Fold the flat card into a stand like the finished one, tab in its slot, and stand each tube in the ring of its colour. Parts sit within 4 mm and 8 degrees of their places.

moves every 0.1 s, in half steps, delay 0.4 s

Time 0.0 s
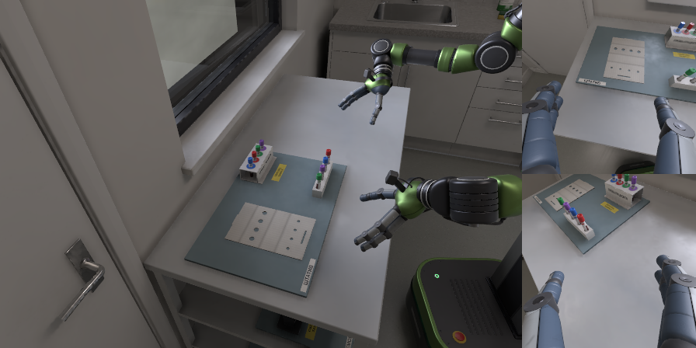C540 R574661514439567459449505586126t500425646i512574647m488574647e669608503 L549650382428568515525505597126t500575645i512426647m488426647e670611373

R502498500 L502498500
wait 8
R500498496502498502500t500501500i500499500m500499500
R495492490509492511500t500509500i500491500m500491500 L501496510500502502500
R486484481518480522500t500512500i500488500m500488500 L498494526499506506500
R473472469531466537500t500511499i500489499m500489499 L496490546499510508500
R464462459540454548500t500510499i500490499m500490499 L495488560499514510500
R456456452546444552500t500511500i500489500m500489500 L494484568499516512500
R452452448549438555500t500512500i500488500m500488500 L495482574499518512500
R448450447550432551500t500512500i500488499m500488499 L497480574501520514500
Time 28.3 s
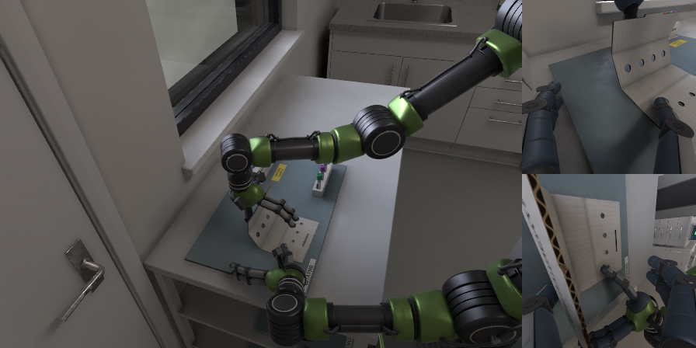C540 R498675402561575472568433469110t500435645i512562646m488561647e562619422 L488686382449538577585510552126t500575646i512426647m488426647e586646324

R524480490t500508502
R504500500t500510502 Lt500499499
R481520511t500510502
R470536515498500496500t500511503
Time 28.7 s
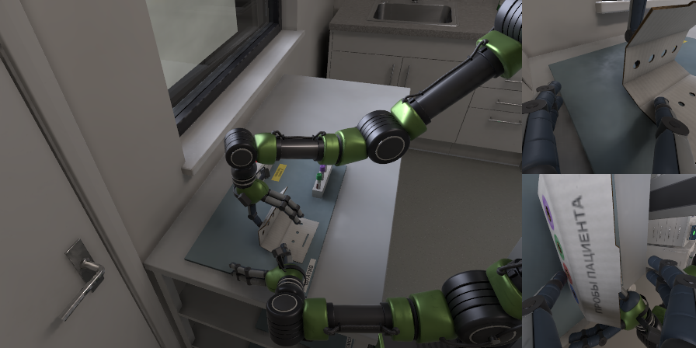C540 R501671400560575472568434469113t500431644i512562646m488561647e565622422 L488686382449538577585510551126t500575646i512426647m488426647e586646324

R475542513498500495500t500509502
R492536506t500507502 Lt500500501
R507528497
R515516494t500504501 Lt500499501
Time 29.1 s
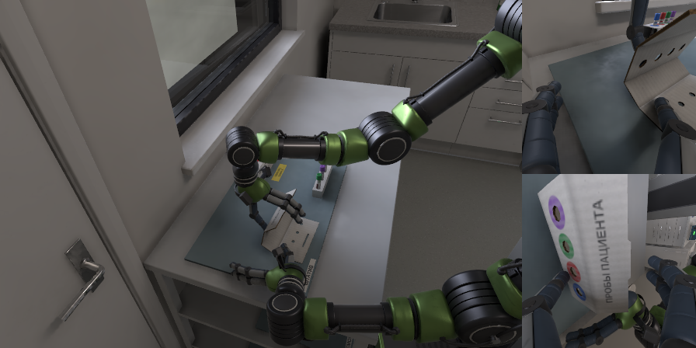C540 R501671400560575472568434469109t500436645i512562646m488561647e566623422 L488686382449538577585511552126t500575645i512426647m488426647e586646324

R517506493t500503501
R518494492
R522486490t500505501
R526480489
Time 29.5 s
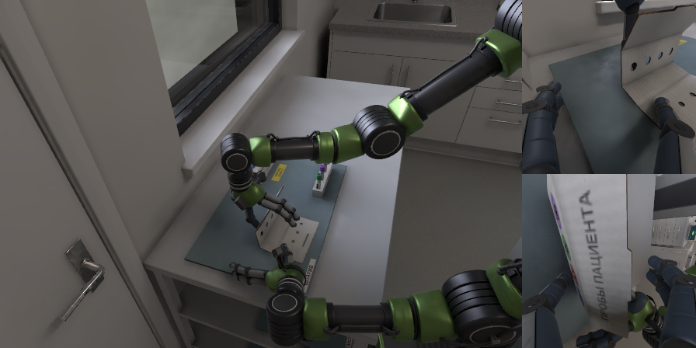C540 R499676401561574472567433470106t500439646i512562646m488561647e562619422 L488686382449538577585510551126t500576645i512426647m488426647e586646324

R529480487
R533480486t500509502
R536484487t500511503
R537486486t500512503
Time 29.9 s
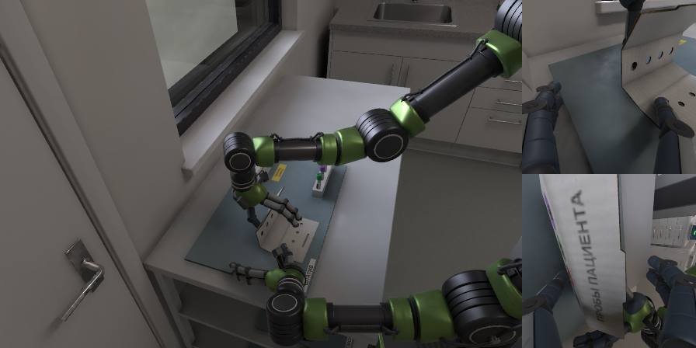C540 R500674401560575472568433469110t500434645i512562646m488561647e564621422 L488686382449538577585510551126t500575645i512426647m488426647e586646324

R540490482t500514504
R542498482t500515504
R544504481t500516504 Lt500498501
R537512484t500516504
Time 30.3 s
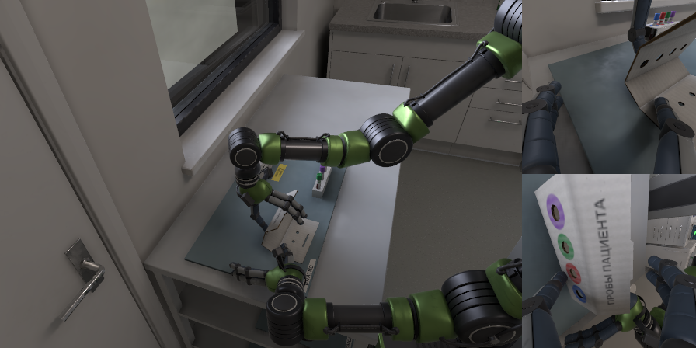C540 R503670399559575472569434469114t500431644i512562646m488561647e567625422 L488686382449538577585510551126t500575645i512426647m488426647e586646324

R529516487497498488500
hold
Rt500496500
Rt500491499
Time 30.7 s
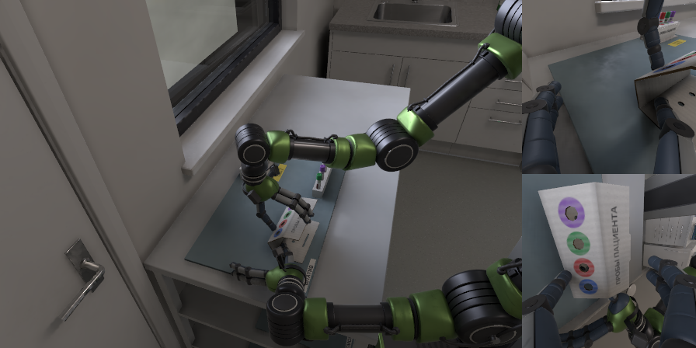C540 R507668398558576472570436469104t500440646i512562646m488561647e571628421 L488686382449538577585511551126t500575646i512426647m488426647e586646324

Rt500488498 Lt500499500
R503508503t500485498 Lt500499500
R505504507t500488497 Lt500499500
R507502512t500492498 Lt500499500
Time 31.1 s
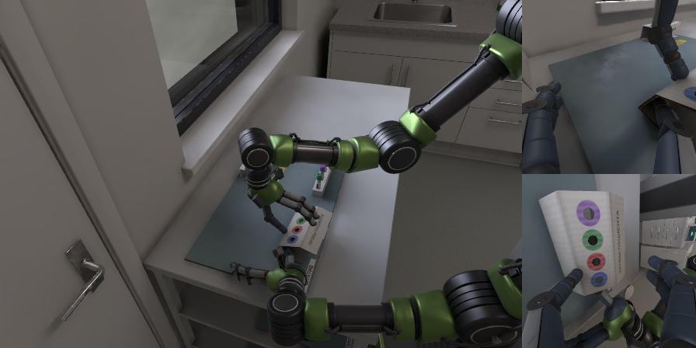C540 R510669396561574472568433470092t500453648i512562646m488561647e572629421 L488686382449538577585511551126t500575646i512426647m488426647e586646324

R511500515t500495498
R510500513 Lt500499501
R505500507t500501500
R500500496t500504501
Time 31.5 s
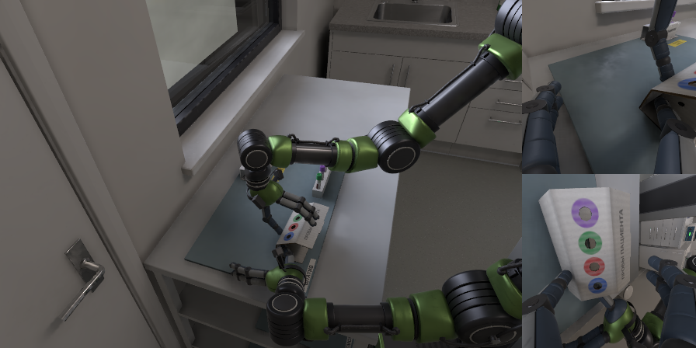C540 R510670397562573472567432470109t500436645i512562646m488561647e572629421 L488686382449538577585510551126t500575645i512426647m488426647e586646324

R495500489t500505502
R495500485t500506502
R496500486t500507502
Rt500507502
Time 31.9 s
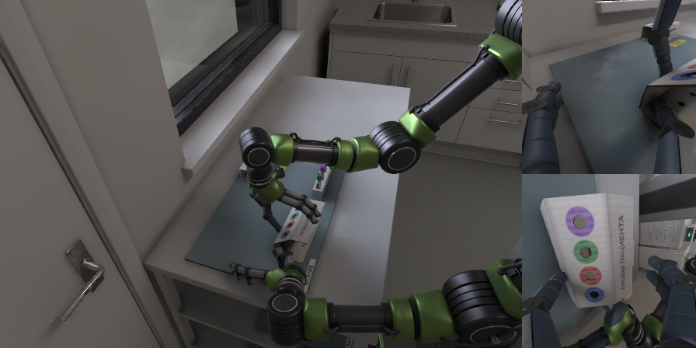C540 R511670398562573472567432470114t500431643i512562646m488561647e573631422 L488686382449538577585511551126t500575645i512426647m488426647e586646324

Rt500507502
Rt500507502
hold
Rt500506501
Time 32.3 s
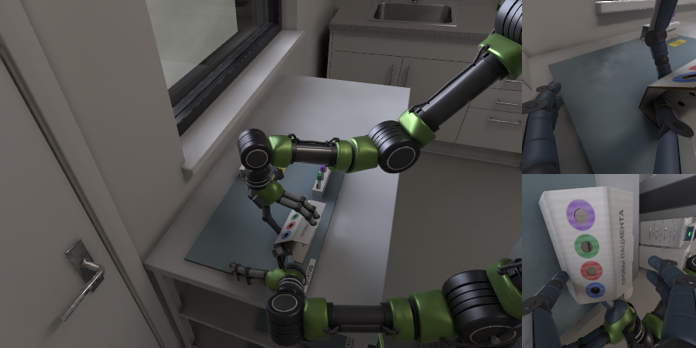C540 R510670397562573472567432470111t500434645i512562646m488561647e572630421 L488686382449538577585511551126t500575646i512426647m488426647e586646324

Rt500506501
Rt500502501i500494500m500495500
Rt500500501i500488500m500489500
Rt500499500i500488500m500489500
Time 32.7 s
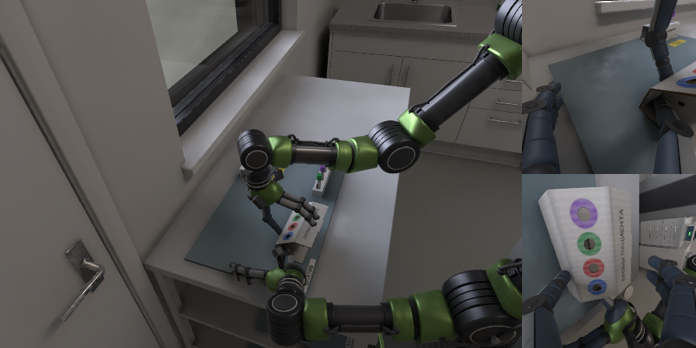C540 R510670397562573472567432470109t500436645i512562646m488561647e572629421 L488686382449538577585511551126t500575646i512426647m488426647e586646324

Rt500502500i500501500m500501500
Rt500507501i500502501m500502501 Lt500499500
Ri500501501
Rt500509501i500497500m500498500
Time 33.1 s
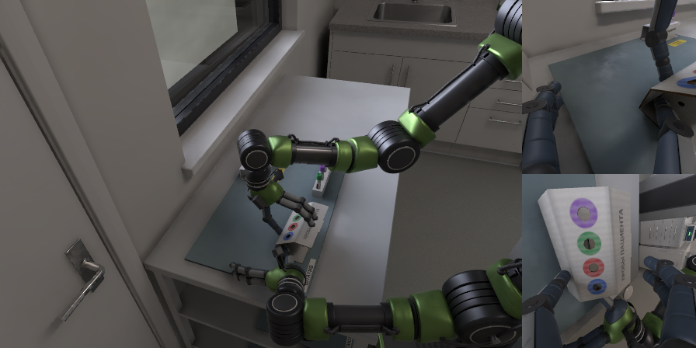C540 R510670396562573472567432470102t500435646i512554646m488554647e572629421 L488686382449538577585511551126t500575646i512426647m488426647e586646324

Rt500508501i500497500
Rm500498500
Rt500508501i500498500m500497500
Ri500498500 Lt500498501
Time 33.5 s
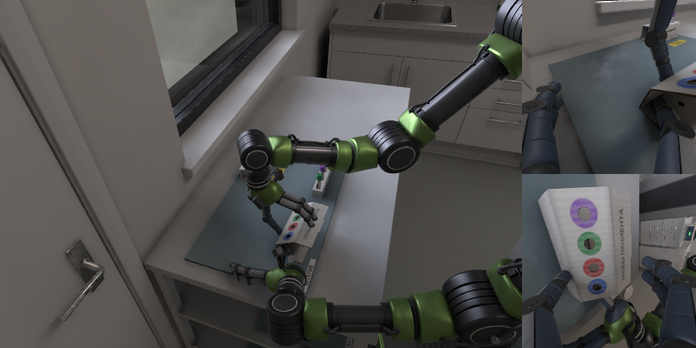C540 R510670397562573472567432470101t500437645i512554647m488555648e572629421 L488686382449538577585511551126t500575645i512426647m488426647e586646324

Ri500498500
Rt500507501i500497500m500498500
Rt500507501m500498500
Rt500507501i500498500m500498500
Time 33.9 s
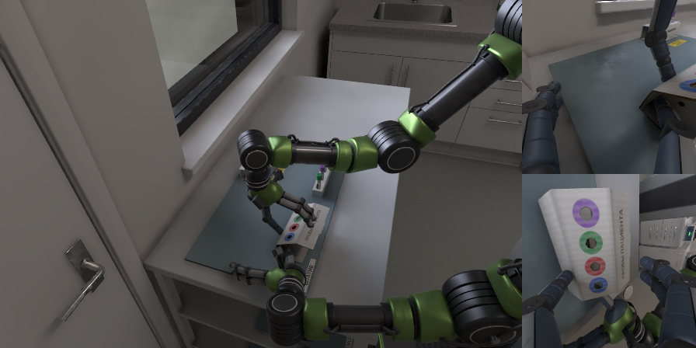C540 R510670396562573472567432470095t500440646i512551647m488552647e572629421 L488686382449538577585510551126t500575645i512426647m488426647e586646324

Rt500508501i500498500m500498500
Rt500507500
Rt500507500i500498500m500498500
Rt500507500i500498500m500498500
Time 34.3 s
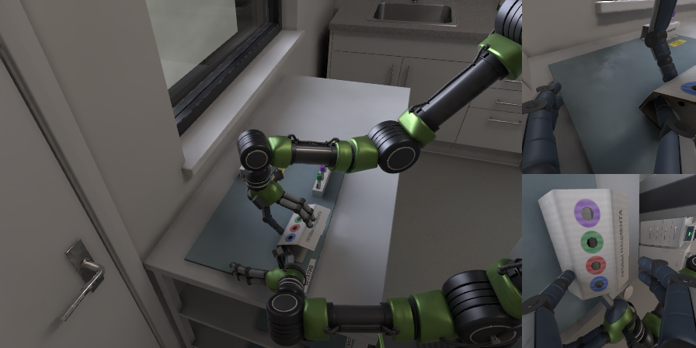C540 R510670396562573472567432470090t500442646i512548647m488550647e572629421 L488686382449538577585510551126t500575645i512426647m488426647e586646324

Rt500507501i500497500m500497500
Rt500507501i500497500m500497500
Rt500507500
Rt500507500i500498500m500498500
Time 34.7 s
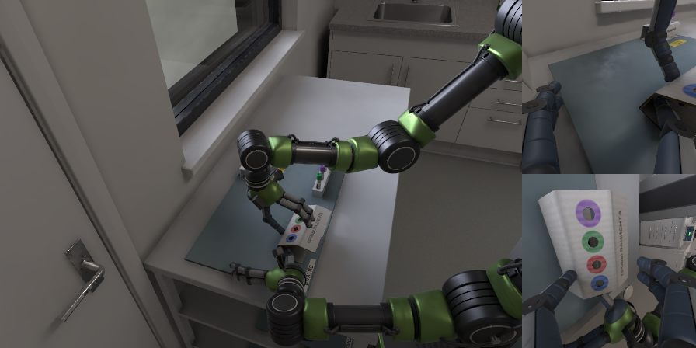C540 R510670396562573472567432470085t500445646i512547647m488548647e572629421 L488686382449538577585510551126t500575645i512426647m488426647e586646324

Rt500507500i500498500m500497500
R500500500t500503500i500504500m500503500 Lt500498501
R496504502t500503500
R491510504t500504500
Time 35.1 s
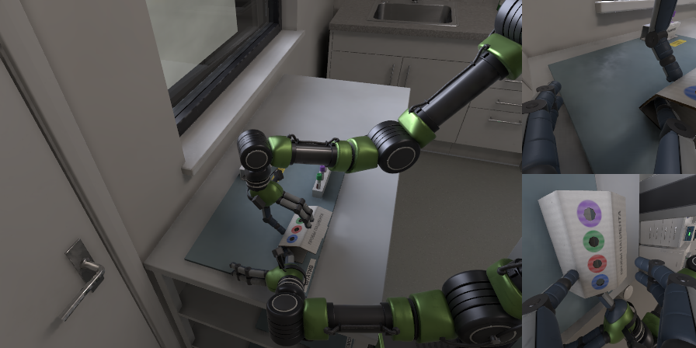C540 R510670396562573472567432470080t500448646i512544647m488545647e572629421 L488686382449538577585510551126t500575645i512426647m488426647e586646324

R487514506
R489516505502500504500m500501499
R496516502507502517500
R504514498513502529500
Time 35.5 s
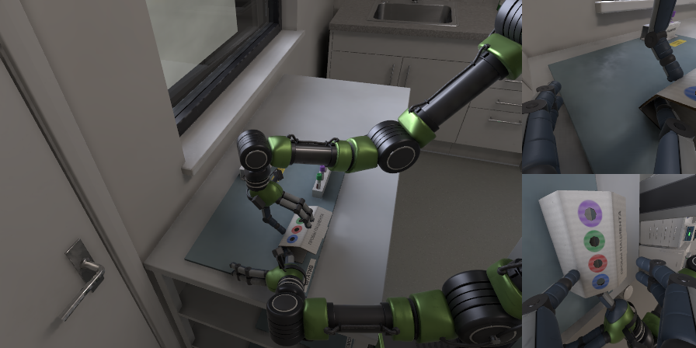C540 R510670397562573472567432470080t500449645i512547647m488547647e572629421 L488686382449538577585511551126t500575645i512426647m488426647e586646324

R511514495517500539500
R513512494518500542500
R513514494520500541500
R511512495519500540500 Lt500499501
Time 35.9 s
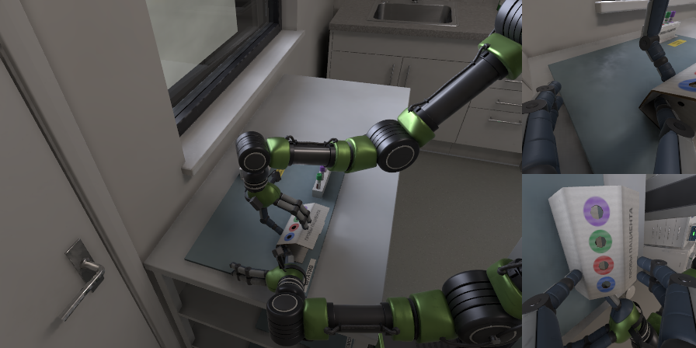C540 R508672397559576473569435469078t500452645i512547647m488548646e571629421 L488686382449538577585510551126t500575645i512426647m488426647e586646324

R507510497t500499500
R504504498507500517500
Ri500500499
hold
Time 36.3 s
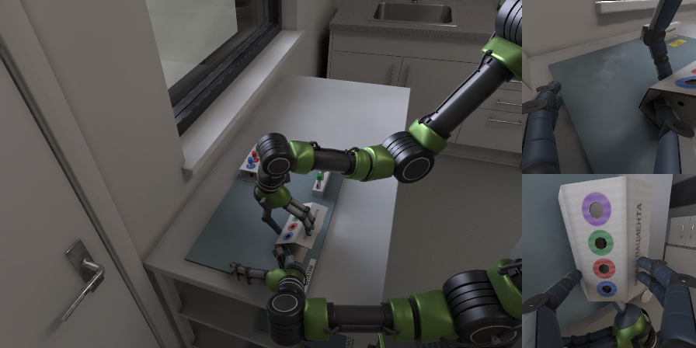C540 R509675397541589481581455463078t500452645i512548647m488548646e581637419 L488686382449538577585511551126t500575646i512426647m488426647e586646324

Lt500499500
hold
R500502500t500505500i500494500m500494500
R500504500502500504500
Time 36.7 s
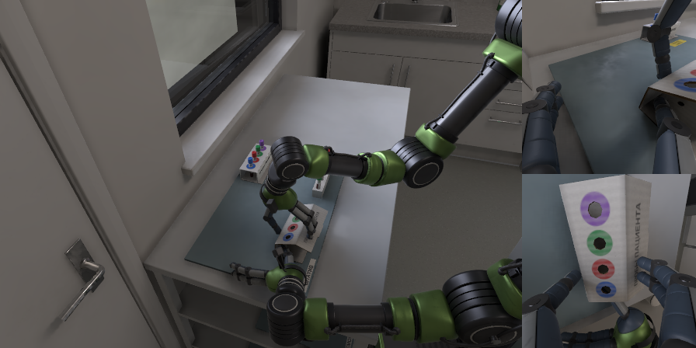C540 R510675396532594486585465461079t500451645i512547646m488548646e587641419 L488686382449538577585511551126t500575646i512426647m488426647e586646324

R498506501503500507500t500501500i500499500m500499500
R498506501505500511500t500506500i500496500m500497500
R498506501505500511500
R498506501505500511500t500507500i500495500m500495500 Lt500499500
R498508501505500511500i500494500m500494500
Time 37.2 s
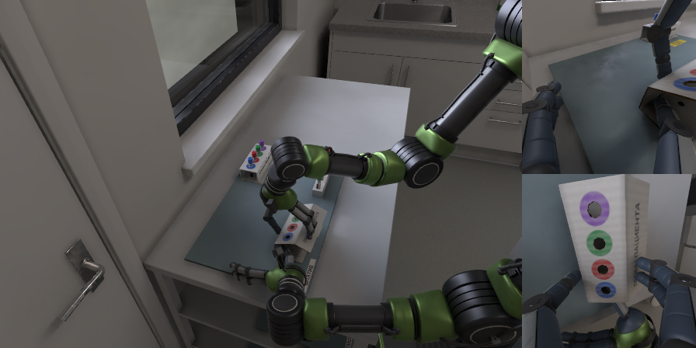C540 R510676397531594486585465461076t500453645i512545646m488545646e587641419 L488686382449538577585511551126t500575646i512426647m488426647e586646324

R498508501506500513500t500506500i500494500
R498508501506500513500i500494500
R502508499507500516500m500495500
R504508498508500518500t500507500i500493500m500493500
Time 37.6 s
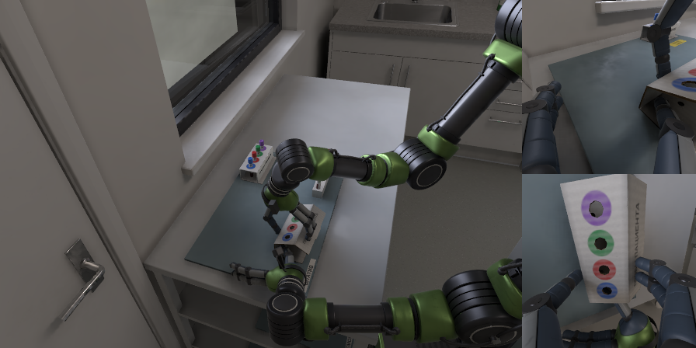C540 R509676397526596488587471460073t500455645i512544646m488545646e590642419 L488686382449538577585511551126t500575646i512426647m488426647e586646324

R506510498509500520500
R506510498509500520500t500509500i500492500m500493500
R506510498509500520500t500510499i500491499m500492499 Lt500499501
R506510498508500518500t500511499i500491499m500491499
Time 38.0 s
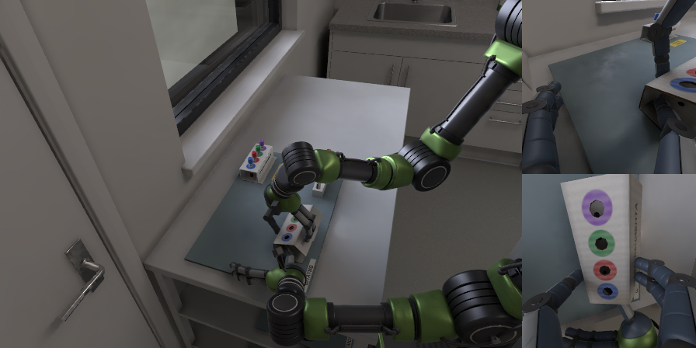C540 R509677397519598491589479459070t500457645i512543646m488543646e593644418 L488686382449538577585511551126t500575645i512426647m488426647e586646324

R506508499508500518500t500512498i500490499m500491499
R504508498506500515500t500513498i500489499m500490499
R504506498506500513500t500514498i500489499m500489499
R504504498507500510500t500512499m500491499
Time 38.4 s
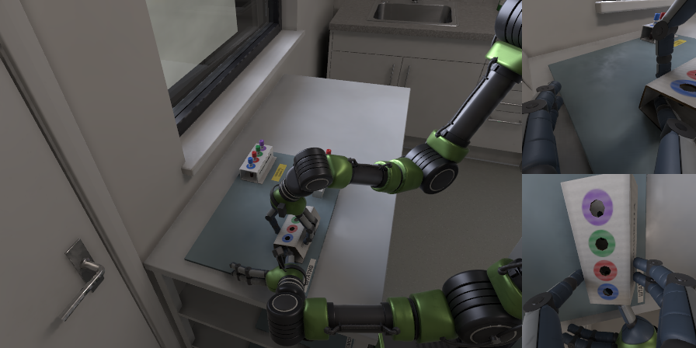C540 R509679397509600496591490459065t500458645i512540646m488541647e598647418 L488686382449538577585511551126t500575645i512426647m488426647e586646324

R502504499t500509499i500493499m500494499
R502504499503500507500t500506500i500496500m500497500
R502504499502500504500t500504500i500497500m500498500
Rt500502500i500498500m500499500
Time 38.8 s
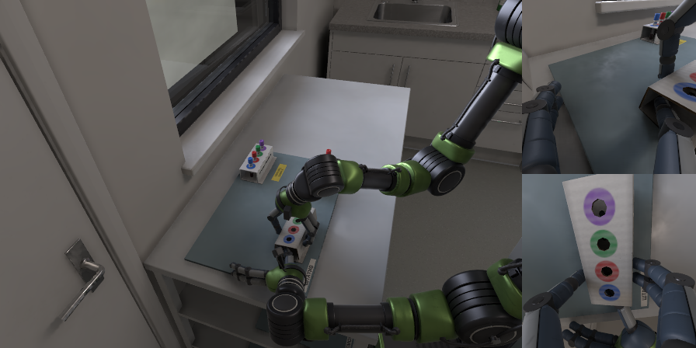C540 R509680397500600500591500458060t500461645i512538646m488538646e603649419 L488686382449538577585511551126t500575646i512426647m488426647e586646324

Ri500498500m500499500 Lt500499500
Rt500504500i500497500m500498500
Rt500508500i500494500m500494500
Rt500512499i500490499m500491499
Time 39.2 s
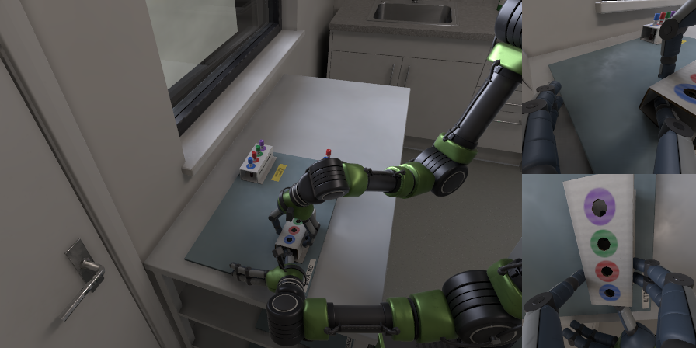C540 R509680397496600502591505458060t500460645i512538646m488538646e605649419 L488686382449538577585511551126t500575646i512426647m488426647e586646324

Rt500515498i500488498m500489498
R496500502t500515498i500488498m500488498
R497500503499500498500m500490499
R496500502t500512498i500491499m500492499
